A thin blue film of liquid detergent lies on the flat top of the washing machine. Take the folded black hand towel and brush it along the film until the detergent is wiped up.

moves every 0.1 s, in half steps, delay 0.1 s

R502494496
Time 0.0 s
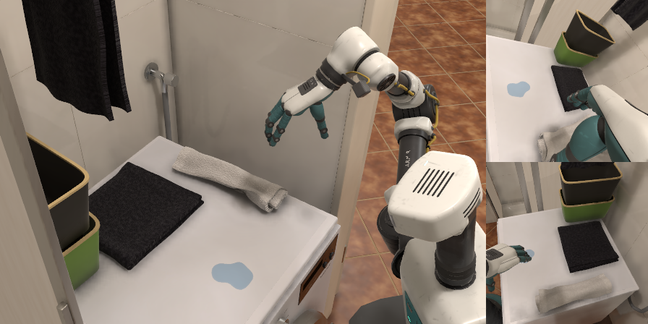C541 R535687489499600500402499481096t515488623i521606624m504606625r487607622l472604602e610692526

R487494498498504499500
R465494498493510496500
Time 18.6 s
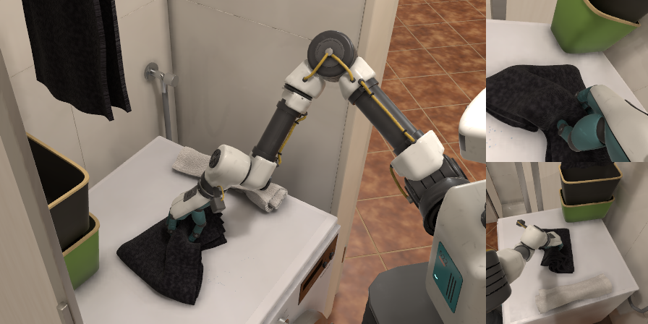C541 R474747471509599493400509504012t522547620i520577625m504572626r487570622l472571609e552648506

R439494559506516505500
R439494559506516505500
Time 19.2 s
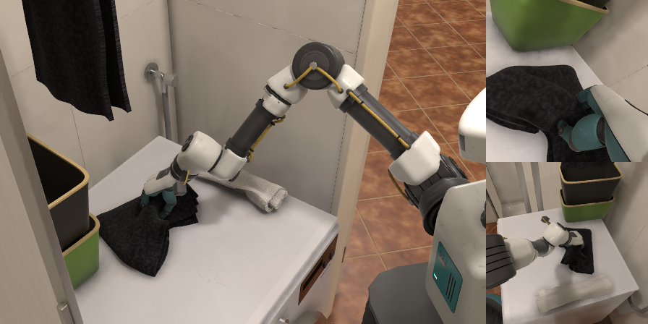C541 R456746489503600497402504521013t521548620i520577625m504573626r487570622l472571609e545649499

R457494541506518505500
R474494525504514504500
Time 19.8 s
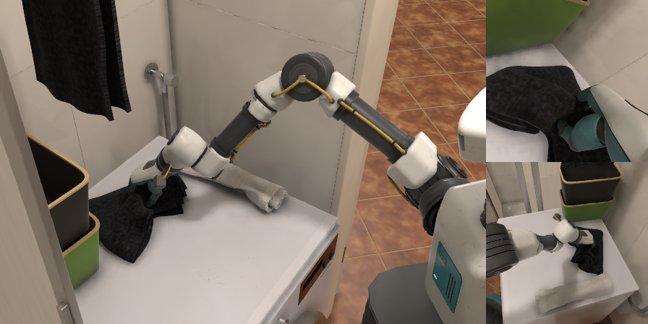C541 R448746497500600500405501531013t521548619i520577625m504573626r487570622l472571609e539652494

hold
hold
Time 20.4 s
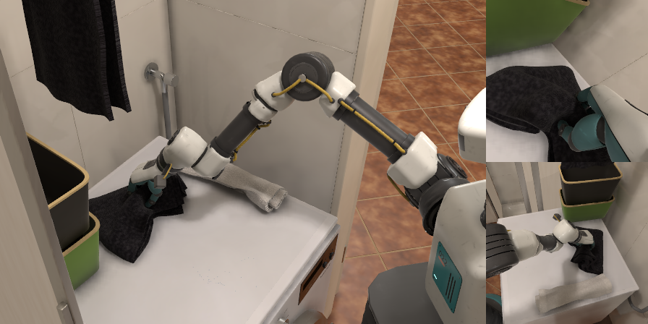C541 R448746497500600500405501531013t521548620i520577625m504573626r487570622l472571609e539652494

hold
R501492498t499518490
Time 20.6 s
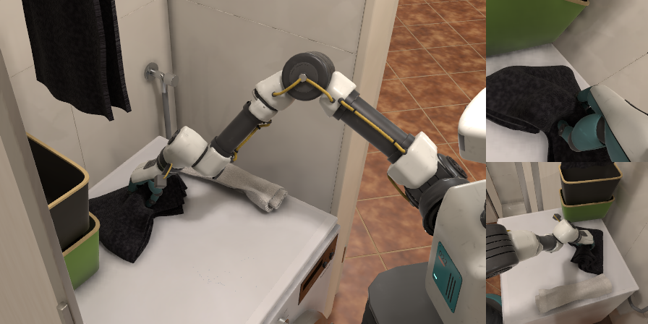C541 R448746497500600500405500531013t521548620i520577625m504573626r487570622l472571609e539652494

R501490498t497504498i500489498m500496498r500505500l500505501
R501488498t495474506i501506501m500511500r500517501l500515500
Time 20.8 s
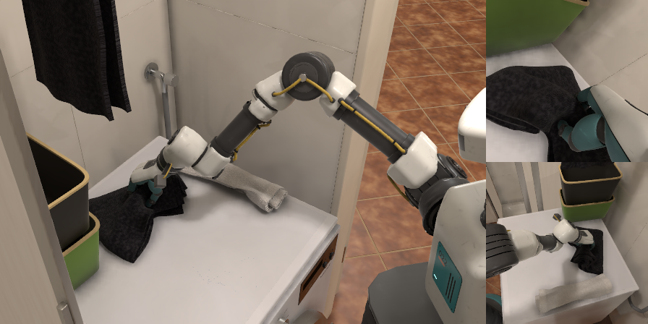C541 R448746497501600500405501531013t521547620i520577625m504573626r487570622l472572609e539652494

R504488497t494455505i501517500m500521499r500518501l499522497
R504486497t495454502i501519500m500520500r500519499l501517497
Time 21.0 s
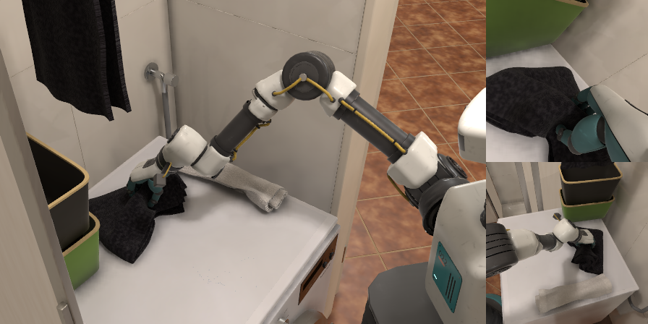C541 R448745497500600500405500531032t518533624i520580626m504579626r487581623l472582610e539651494

R504482497t498469498i500513499m500513499
R503476499t500489498i500504499
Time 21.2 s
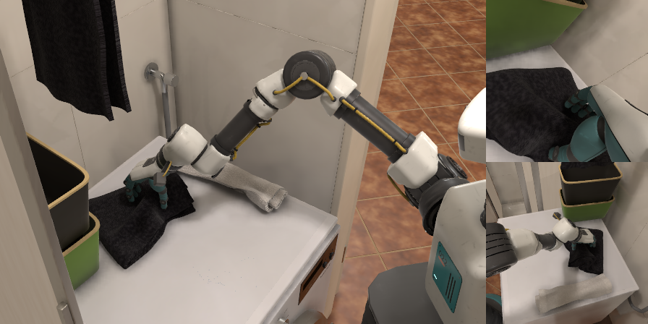C541 R448744497500600500405500532078t515502625i521595626m504594626r487592622l472595607e540651494

R504466497t500499500m500501500l500502499
R506446496t500502501
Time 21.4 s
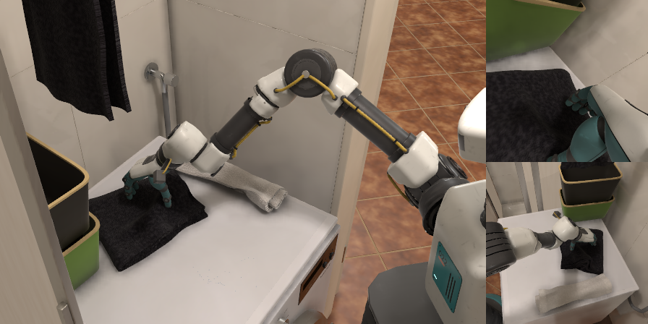C541 R448742497500600500405500531086t515496624i521596625m504596625r487596622l473595607e540649494

R507428495
R515410492t500501500
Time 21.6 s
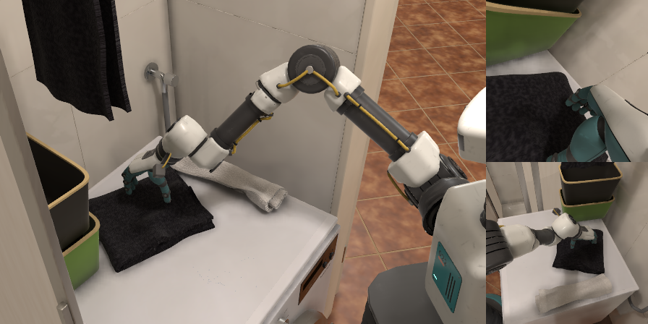C541 R448736497500600500405500532085t515497624i521596625m504596626r487596622l472597606e542647493

R522404487
R534406481
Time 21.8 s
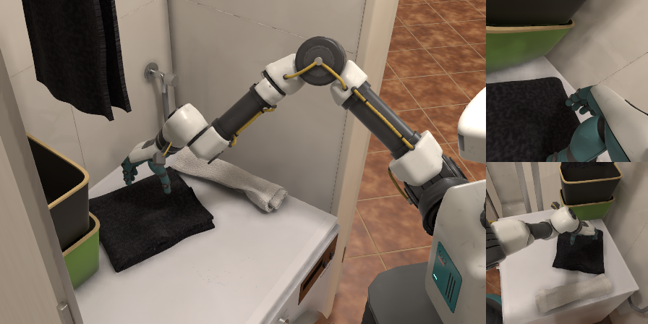C541 R449727496500600500405500532084t515497625i521596625m504596626r487596622l472597606e545642493

R542418479
R542442479
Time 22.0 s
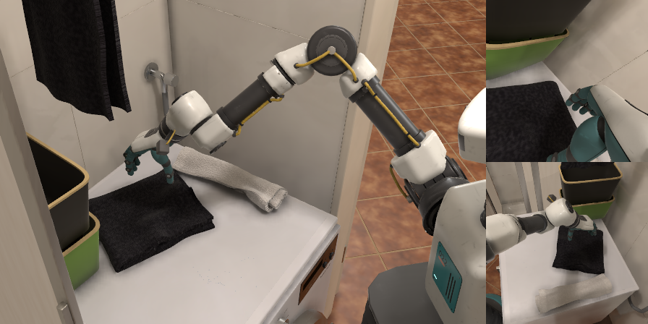C541 R452718494500600500405500531084t515498624i521596625m504596626r487596622l472597606e549637493

R533462483
R520480488
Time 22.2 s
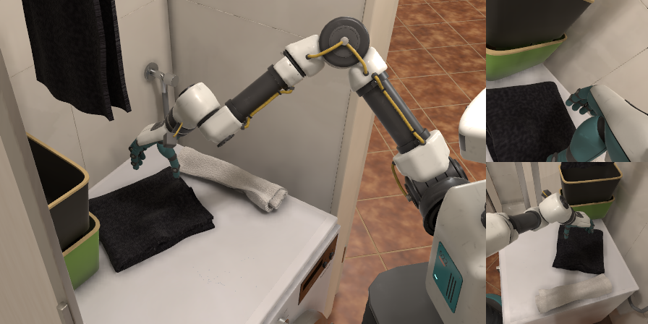C541 R456713492500600500405500532084t515498624i521596625m504596626r487596622l472597606e554634495

hold
R504498497
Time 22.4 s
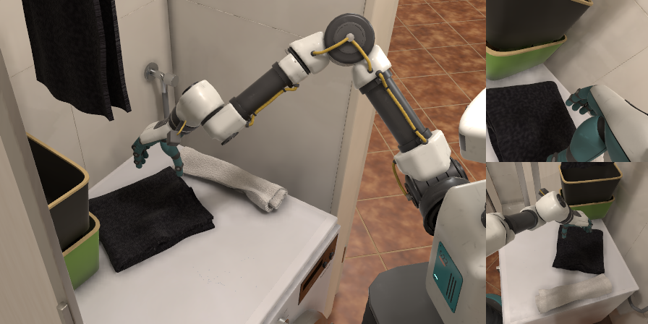C541 R458712491500600500405500532084t515497624i521596625m504596626r487596622l472597606e556632495

hold
hold
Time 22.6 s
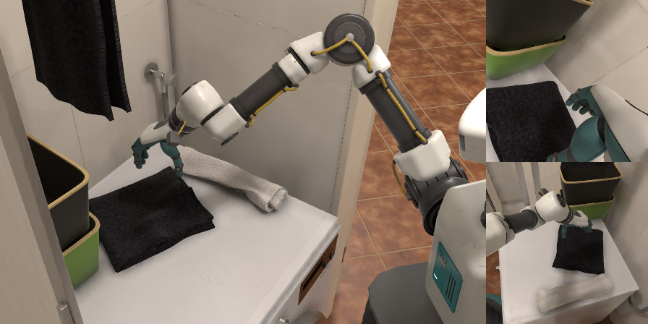C541 R458712491500600500405500532084t515498624i521596625m504596626r487596622l472597606e557632495

hold
hold
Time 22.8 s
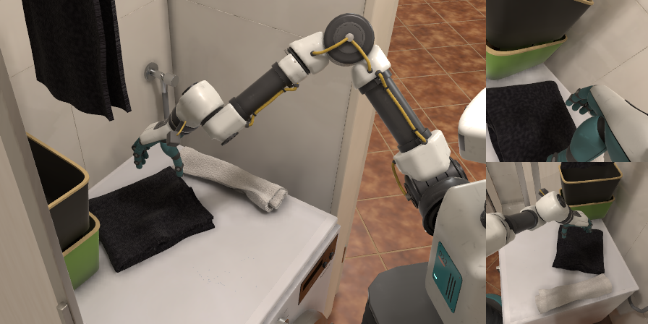C541 R458712491500600500405500532084t515498624i521596625m504596626r487596622l472597606e557632495

hold
hold
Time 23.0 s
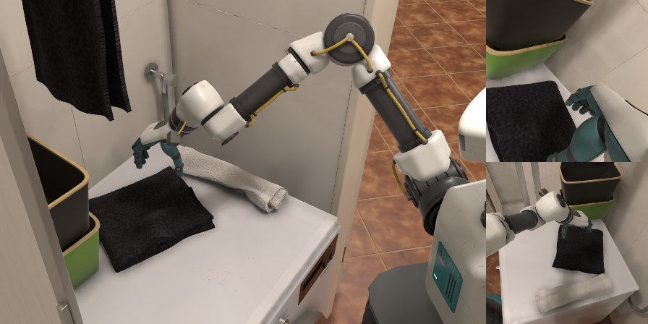C541 R458712491500600500405500532084t515498624i521596625m504596626r487596622l472597606e557632495

hold
hold
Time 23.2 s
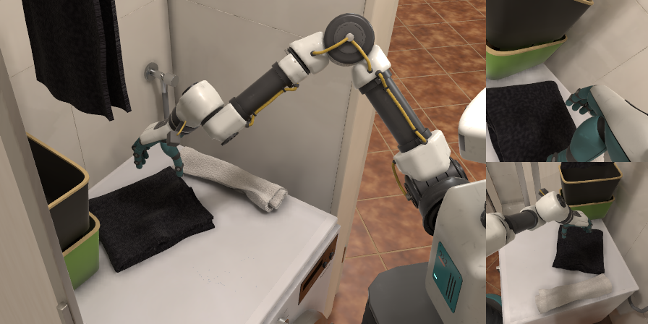C541 R458712491500600500405500532084t515498624i521596625m504596626r487596622l472597606e557632495

hold
hold
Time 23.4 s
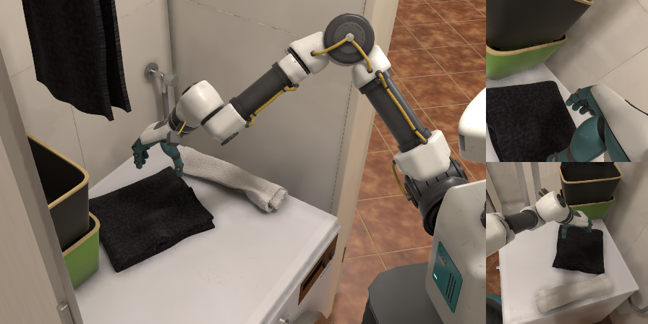C541 R458712491500600500405500532084t515498624i521596625m504596626r487596622l472597606e557632495

hold
hold
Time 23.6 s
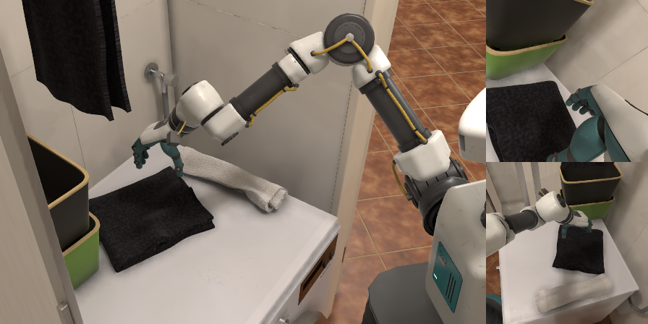C541 R458712491500600500405500532084t515498624i521596625m504596626r487596622l472597606e557632495

hold
hold
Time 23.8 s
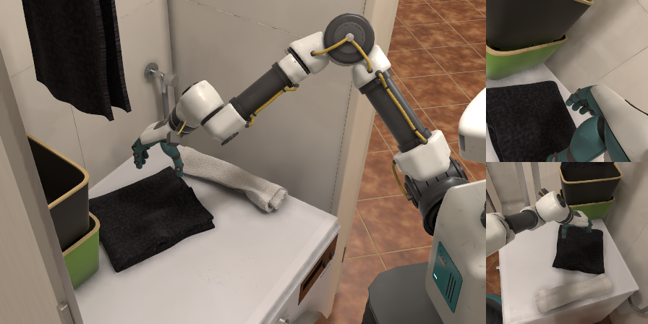C541 R458712491500600500405500532084t515498624i521596625m504596626r487596622l472597606e557632495

done
